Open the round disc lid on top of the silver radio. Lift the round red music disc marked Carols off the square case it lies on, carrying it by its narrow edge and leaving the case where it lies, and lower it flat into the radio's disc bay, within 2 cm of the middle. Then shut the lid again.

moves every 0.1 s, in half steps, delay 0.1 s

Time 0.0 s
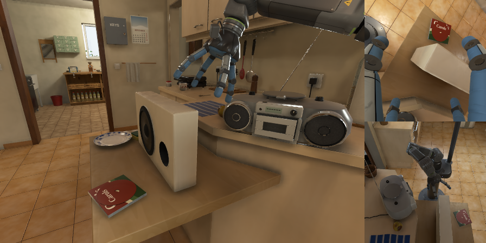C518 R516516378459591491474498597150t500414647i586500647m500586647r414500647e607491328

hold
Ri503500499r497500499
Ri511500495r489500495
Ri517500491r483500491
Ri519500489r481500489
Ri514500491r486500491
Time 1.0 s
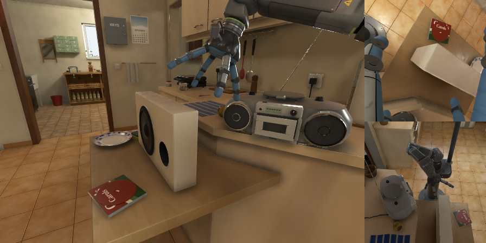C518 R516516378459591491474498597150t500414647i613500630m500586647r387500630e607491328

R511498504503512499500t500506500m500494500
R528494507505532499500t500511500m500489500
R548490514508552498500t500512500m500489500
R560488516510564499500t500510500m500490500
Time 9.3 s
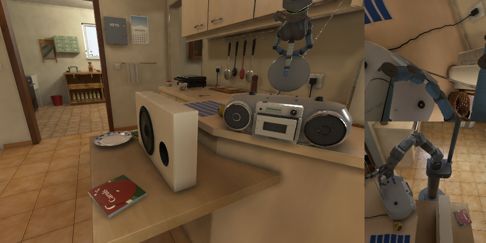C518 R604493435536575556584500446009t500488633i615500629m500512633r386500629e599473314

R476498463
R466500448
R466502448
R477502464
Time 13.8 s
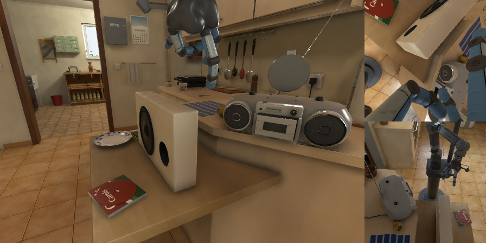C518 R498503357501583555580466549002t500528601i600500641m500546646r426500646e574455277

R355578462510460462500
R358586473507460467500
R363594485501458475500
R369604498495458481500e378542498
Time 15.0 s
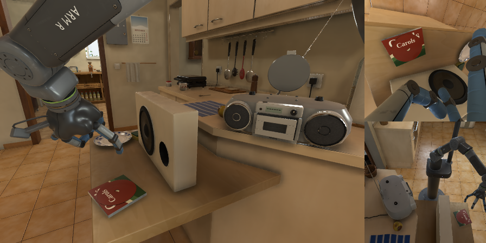C518 R438555358495586551514450585002t500528601i600500641m500546646r426500646e520479291

R454596543
R472582537498490499500
R486566529500496500500
R492546521
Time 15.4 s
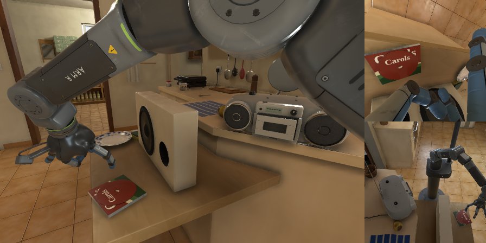C518 R430572366492587548503452588002t500528601i600500641m500546646r426500646e515489300

R497526512
hold
hold
hold
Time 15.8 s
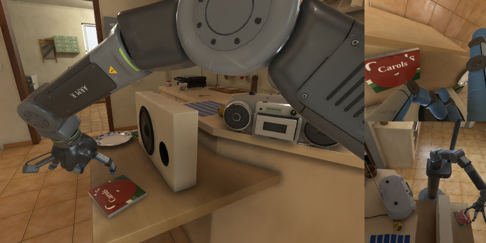C518 R429575367492587548503452588002t500528601i600500641m500546646r426500646e514491302

Ri507500495
Ri504500497
hold
Ri502500499
hold
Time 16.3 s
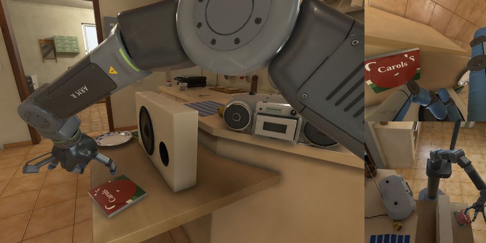C518 R429575367492587548503452587002t500528601i601500640m500546646r426500646e514491302

hold
Ri499500500
Ri497500502
Ri496500502
Ri494500503
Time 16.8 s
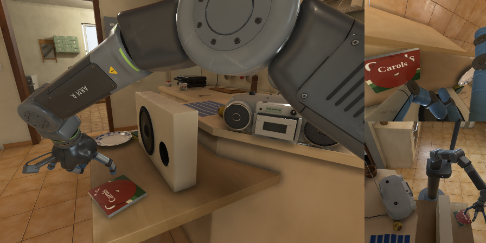C518 R429575367492587548503452587002t500528601i600500641m500546646r426500646e514491302

Ri496500502
Ri495500502
Ri494500502
hold
Ri493500502
Ri493500502
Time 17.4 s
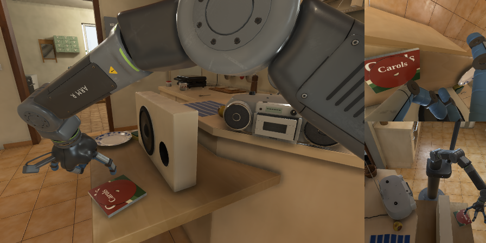C518 R429575367492587548503452587002t500528601i590500644m500546646r426500646e514491302

Ri493500502
Ri493500501
Ri494500501
Ri494500501
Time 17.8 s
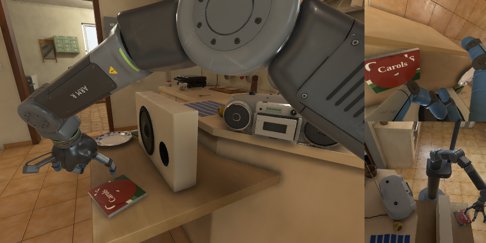C518 R429575367492587548503452587002t500528601i582500646m500546646r426500646e514491302

Ri494500501
Ri494500500
Ri496500500
hold
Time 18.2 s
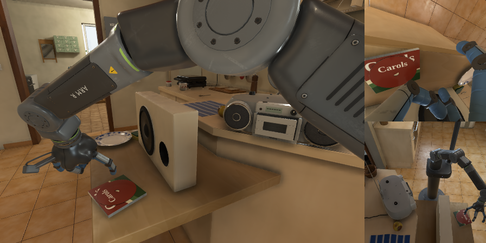C518 R429575367492587548503452587002t500528601i574500647m500546646r426500646e514491302

hold
R500518507t500499499
R500536516
R499556525t500498500
R497564529
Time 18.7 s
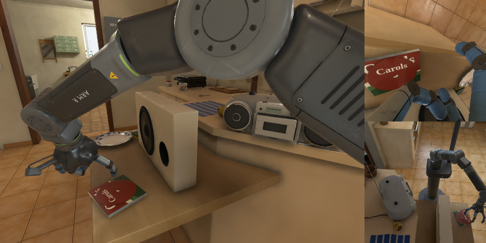C518 R429581370492587548503452588004t500527600i574500647m500546646r426500646e513493303

R498562527t500499500
R499554522t500500498e493534524
R499542513
R500534507t500500498
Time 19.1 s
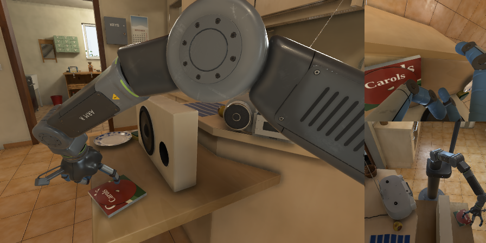C518 R429590373492587548503452588004t500527599i574500647m500546646r426500646e511499307

R499522502t500500498
R500512504
R497504517
R495504532t500501501r501499501
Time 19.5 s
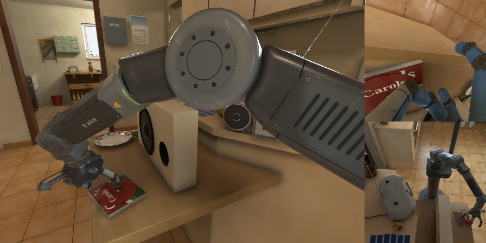C518 R429592374492587548503452587004t500526597i574500647m500546646r425501646e510501308

R494504545
R493504552t500499499r503498502
R491504551t500499500
R492502546t500499500
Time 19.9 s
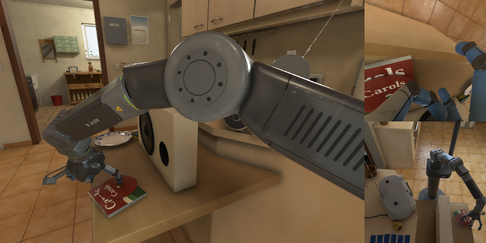C518 R428591381492587548502452587004t500526597i574500647m500546646r424500647e510507311

R495496532t500500499
R502488517r502499501
R525488501500500500500
R553492489500500496500
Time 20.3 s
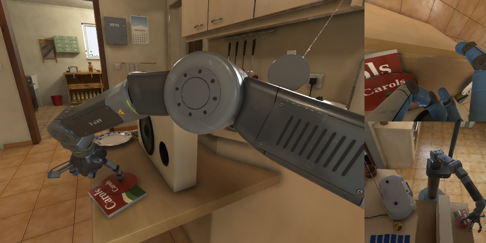C518 R429590385492587548502452588004t500526596i574500647m500546646r427499648e510509313

R577498483501500491500
R588502480500500488500t500500501e533422482
R581502480500500488500t500501502
R566504483499500490500t500501501
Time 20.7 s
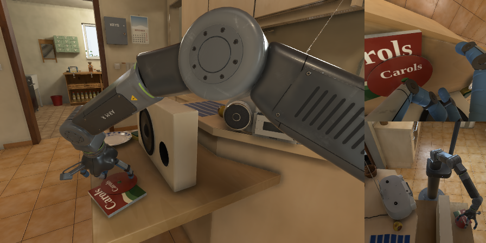C518 R441590382497587549500451587004t500527597i574500647m500546646r427499648e515497311

R541514489t500499499
R520524493t500499500
R508528498t500499500
R503526499t500500498
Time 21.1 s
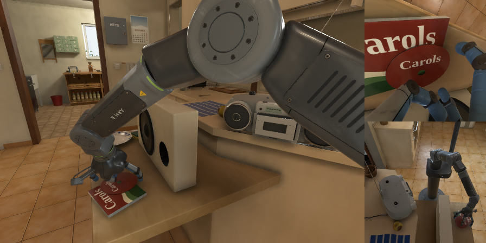C518 R446594380499588548499452588004t500526597i574500647m500546646r427499648e517494310

R500518500t500500498
Rt500500499
hold
Rt500500501
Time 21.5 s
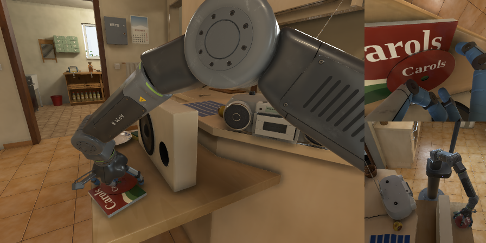C518 R446596380499588548499452588004t500526596i574500647m500546646r427499648e516496311

Rt500501501
Rt500501502
Ri493500501r507500501
Rt500499499r507501501
Rt500499500i493500501r507501501
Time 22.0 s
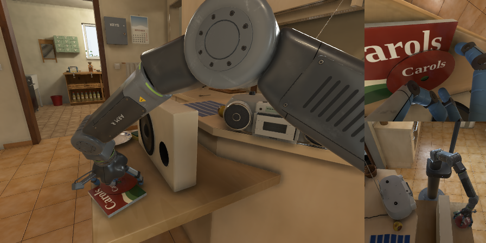C518 R446595380499588548499452588004t500527597i569500647m500546646r431500649e516496311

Rt500499500i493500501r507501501
Rt500499499i493500501r507501501
Rt500500498i493500501r507500501
Rt500500499i493500501r507500501
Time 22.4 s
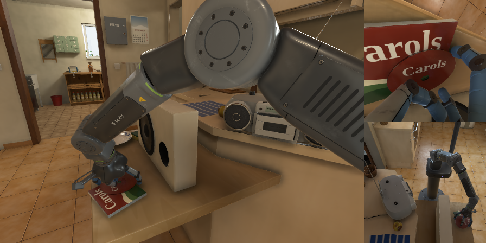C518 R446595380499588548499452588005t500526595i565500648m500546646r434501649e516496311

hold
Rt500501501
hold
Rt500501502
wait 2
R500488500
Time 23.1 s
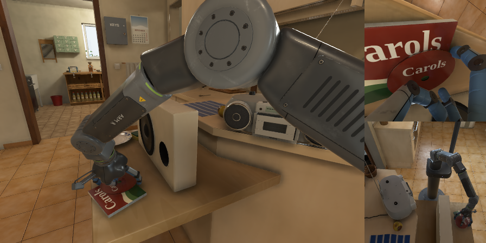C518 R446595380499588548499452588003t500527598i565500648m500546646r434501649e516496311

R500474500
R500456500
R500446500
R500444500
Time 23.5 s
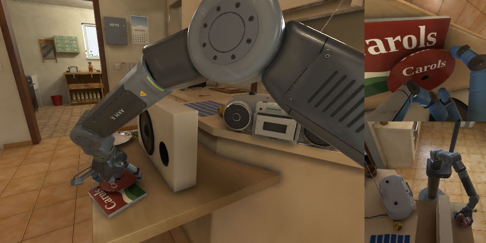C518 R446589380499588548498452588003t500527598i565500648m500546646r434501649e518493310

R500448500
R502464501
hold
hold
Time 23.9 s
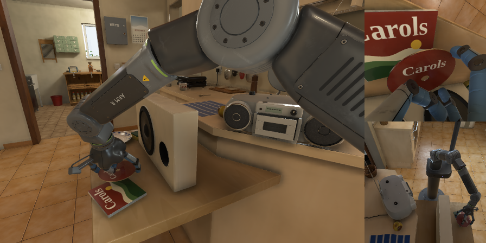C518 R446583380499588548499452588003t500527598i565500648m500546646r434501649e520490310

hold
hold
R502478497500502500500
R507452492500504500500e509476484
R512412488500508500500
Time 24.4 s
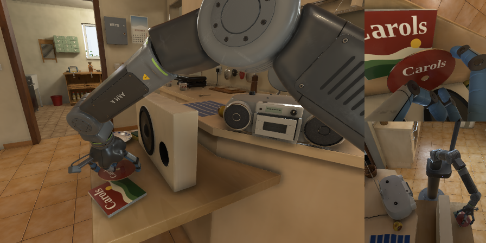C518 R447580380499588548499452588003t500527598i565500648m500546646r434501649e520489309

R516384484500510500500
R522358483500512500500
R524344479500512500500
R526336478500514500500e535450467
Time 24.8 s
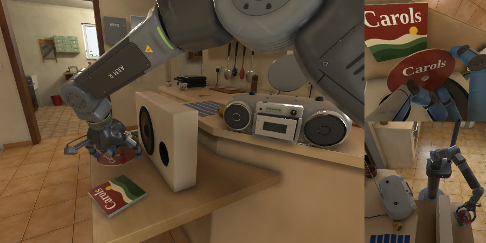C518 R450559377502587548505452587003t500527598i565500648m500546646r434501649e526480305

R528336479501514498500e531458467
R538338483501516498500e533460468
R552342486498516499500e537462473
R579354495498518499500
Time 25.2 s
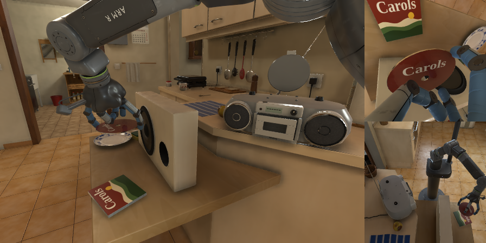C518 R455536374506587548511451587003t500527598i565500648m500546646r435501649e532473299

R602370504498518499500
R625398515500518500500
R642426523500518500500
R655456532500518500500
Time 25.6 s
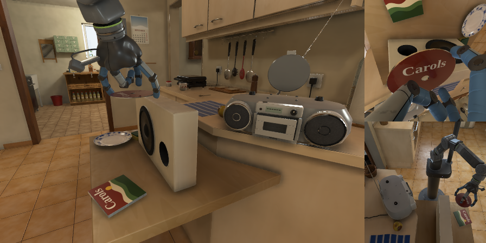C518 R474514376511588547520452585003t500527598i565500648m500546646r435501649e543465295

R659478537501516498500
R661494541501516498500
R663502542501516498500
R665504543498514499500
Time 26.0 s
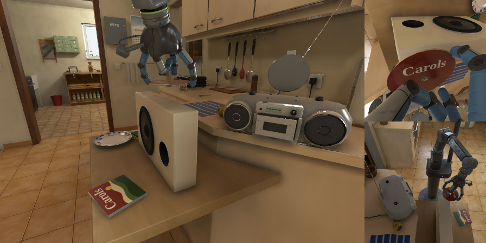C518 R501511382515587546528451583003t500527598i565500648m500546646r435501649e556459289

R665506543498514499500
R665506543500514500500
R665506543500514500500
R665506543500514500500
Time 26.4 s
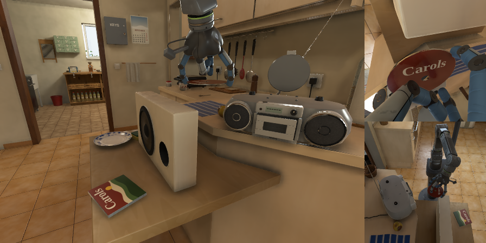C518 R524512388518587545533452581003t500527598i565500648m500546646r435501649e565456284

R665506543500514500500
R663506542500514500500
R665506543500516500500
R665508543500516500500
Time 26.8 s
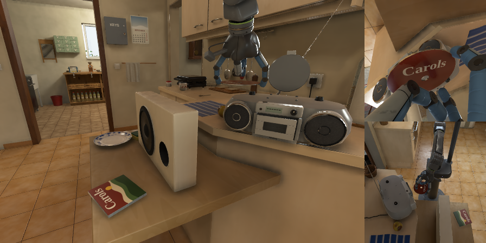C518 R551513395522588543540452578003t500527598i565500648m500546646r435501649e569456282

R662510548501514498500
R652516556501512498500
R641522568501510498500
R614530578
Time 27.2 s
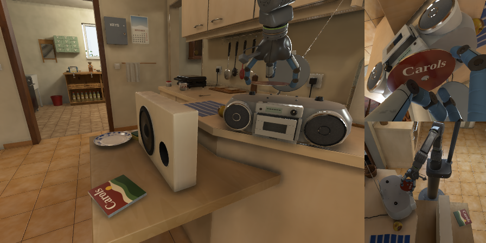C518 R580516405526587541546452574003t500527598i565500648m500546646r435501649e571457288

R589536582500504500500
R564536577
R548536565
R531534546e524520546
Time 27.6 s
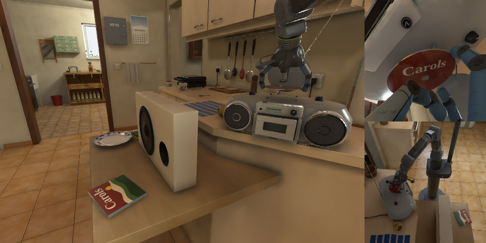C518 R593522417526588540548452574003t500527598i565500648m500546646r435501649e572461301

R519534532e524514530
R509524517
hold
hold
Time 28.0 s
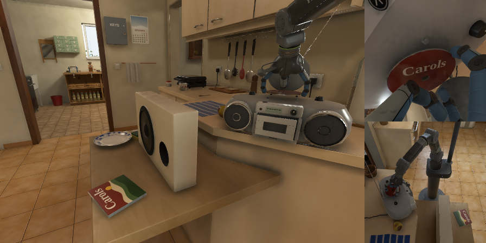C518 R595526421526588541547452574003t500527598i565500648m500546646r435501649e575463305

R500500500
hold
hold
R505504503508500493500
R508508507518500489500e502490480
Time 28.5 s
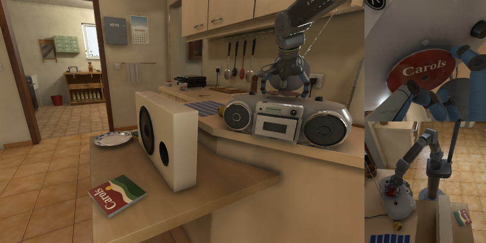C518 R596526422526587541547451573003t500527598i565500648m500546646r435501649e575463305

R506512506522500485500
R501514503522500485500
R496510495
R493506492510500494500
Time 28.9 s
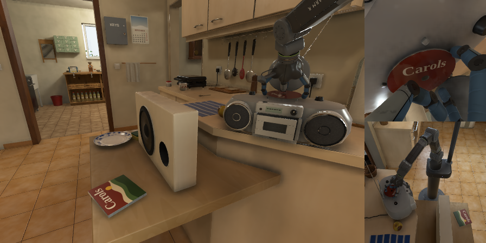C518 R597528423533579551543439567003t500527598i565500648m500546646r435501649e575461300

hold
R496502495
hold
hold
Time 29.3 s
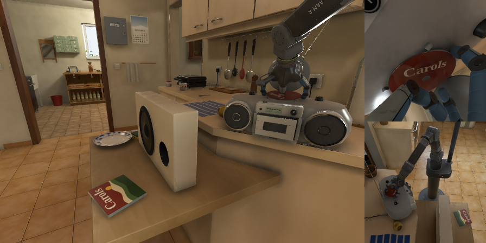C518 R596528422534578553542437565003t500527598i565501648m500546646r435502649e574460299

hold
Ri505500500r495500499
Rt500499499i507500499r493500499
Rt500499500i507500499
Ri507499499
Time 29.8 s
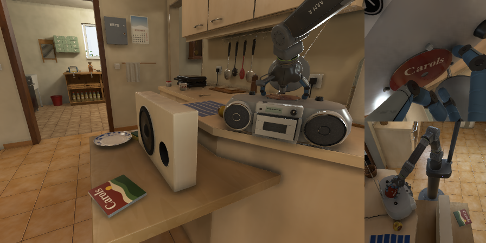C518 R596528421534578553542437565004t500526597i572501648m500546646r429503649e574460299

Rt500499499r496499500
Rt500500498i504499499r495498499
hold
Rr497498498
Rt500500501
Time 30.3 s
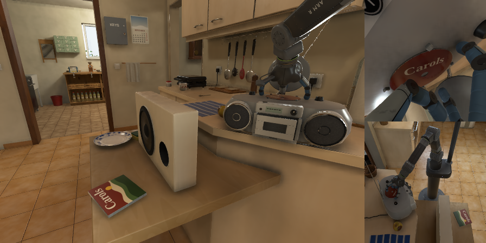C518 R596528422534578553542437565004t500526596i576500647m500546646r424501648e574460299

Rt500501501
Rt500501502r500500499
Rt500501502
Rt500501502
hold
R499488497
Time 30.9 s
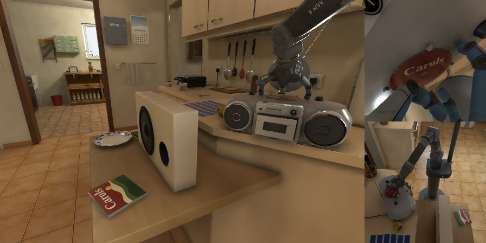C518 R596528422534578553542437565003t500528599i576500647m500546646r424500646e574460299

R495468493
R491440488497500501500
R488414484t500500501
R491388488494498503500
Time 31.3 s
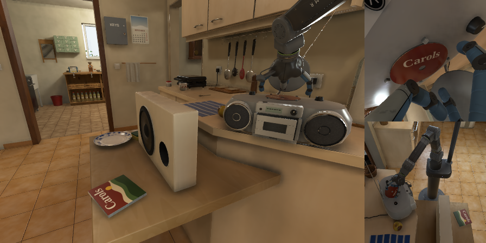C518 R595518420534578552543438566002t500528600i576500647m500546646r424500646e574459296

R498368496489500507500t500499499
R501360505485500510500t500499499
R504366514482500511500e523528564
R510384522485498510500e531540585
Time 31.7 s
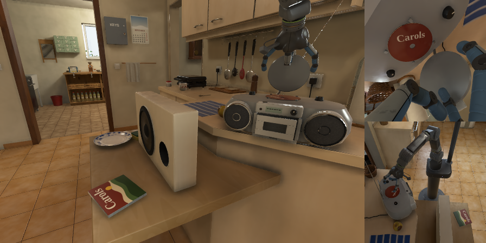C518 R594496420530584546545446571003t500527599i576500647m500546646r424500646e576461300

R523416539489500507500e540556602
R537446552493500505500t500501501e536568609
R539478555t500501502e528572602
R536502549t500501502e523560576
